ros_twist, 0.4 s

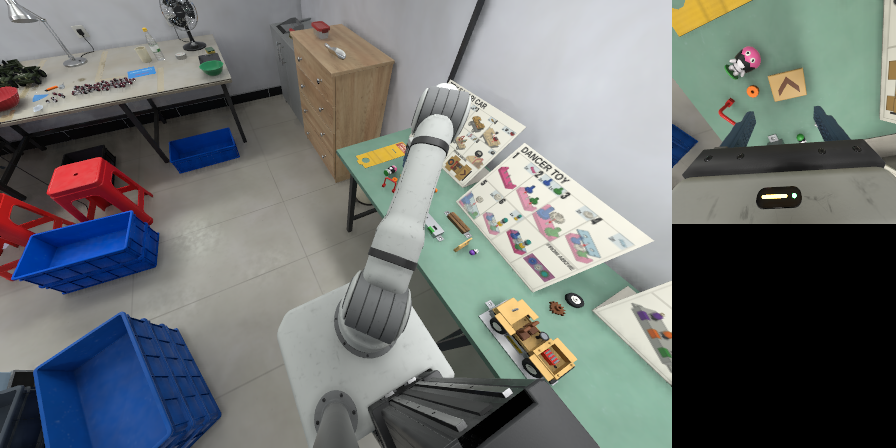R 524 -505 108, 0 0 -100, -26 -97 0, 84. Base. Camera -12 120 757, 51 -24 -83, -42 -91 0

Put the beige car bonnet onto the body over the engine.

twist: {linear: {x: 0.048, y: -0.015, z: -0.127}, angular: {x: 0.00, y: 0.00, z: 0.23}}
gripper: {position: 0.084}
cmd_vel: {linear: {x: 0.000, y: 0.000}, angular: {z: 0.000}}
